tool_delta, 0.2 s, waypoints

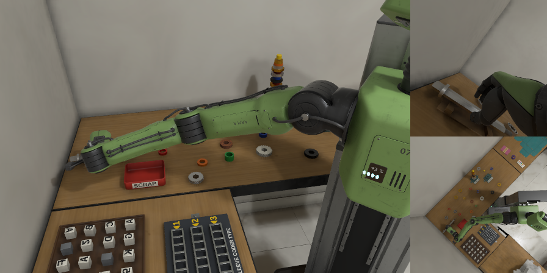R -369 653 887, -10 85 51, -19 -52 83, 33, tips 15 23 125, 23 71 125, 6 71 125, -10 40 66. Base. Camera 704, -1 56 83, 100 2 0

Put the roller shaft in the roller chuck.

R500500519502501499501t500500500i500500500m500500500r500500500 B500500500
